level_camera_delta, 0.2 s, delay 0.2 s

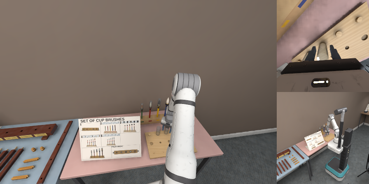R 237 765 555, -1 100 -1, 90 0 -43, 48. Base. Camera 819, 0 56 83, 100 0 0

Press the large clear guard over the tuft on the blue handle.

R500515500500500500500 B500500500
